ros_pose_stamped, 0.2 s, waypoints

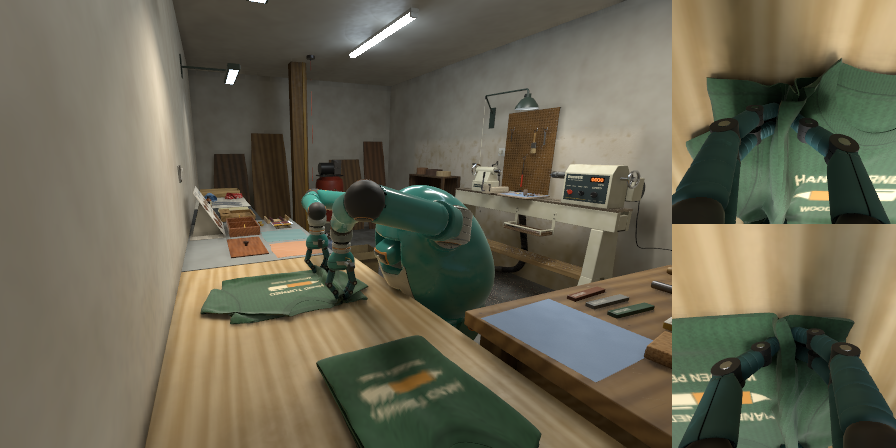R 334 -227 21, 1 -1 -100, -100 0 -1, 10, tips 0 -12 147, 12 14 148, -12 16 147. L 334 22 20, 1 -1 -100, 100 0 1, 9, tips 0 13 146, 12 -12 147, -12 -15 147. Base. Camera 712 940 474, -36 -91 -21, -93 37 0
right_pose: {position: {x: 0.3339, y: -0.2271, z: 0.0213}, orientation: {x: 0.707, y: -0.707, z: 0.006, w: 0.000}}
right_gripper: {position: 0.0102}
right_thumb: {thumb_x: 0.0000, thumb_y: -0.0119, thumb_z: 0.1467}
right_index: {index_x: 0.0115, index_y: 0.0145, index_z: 0.1477}
right_middle: {middle_x: -0.0115, middle_y: 0.0164, middle_z: 0.1472}
left_pose: {position: {x: 0.3344, y: 0.0221, z: 0.0205}, orientation: {x: 0.707, y: 0.707, z: 0.001, w: 0.006}}
left_gripper: {position: 0.0095}
left_thumb: {thumb_x: 0.0000, thumb_y: 0.0131, thumb_z: 0.1464}
left_index: {index_x: 0.0115, index_y: -0.0120, index_z: 0.1471}
left_middle: {middle_x: -0.0115, middle_y: -0.0150, middle_z: 0.1468}
base: {forward: 0.0000, left: 0.0000, turn_left: 0.000}

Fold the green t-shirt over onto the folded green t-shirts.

right_pose: {position: {x: 0.3336, y: -0.2275, z: 0.0178}, orientation: {x: 0.707, y: -0.707, z: 0.005, w: 0.002}}
right_gripper: {position: 0.0000}
right_thumb: {thumb_x: 0.0000, thumb_y: -0.0113, thumb_z: 0.1453}
right_index: {index_x: 0.0115, index_y: 0.0087, index_z: 0.1463}
right_middle: {middle_x: -0.0115, middle_y: 0.0099, middle_z: 0.1470}
left_pose: {position: {x: 0.3344, y: 0.0230, z: 0.0169}, orientation: {x: 0.707, y: 0.707, z: 0.001, w: 0.003}}
left_gripper: {position: 0.0000}
left_thumb: {thumb_x: 0.0000, thumb_y: 0.0134, thumb_z: 0.1450}
left_index: {index_x: 0.0115, index_y: -0.0049, index_z: 0.1467}
left_middle: {middle_x: -0.0115, middle_y: -0.0090, middle_z: 0.1468}
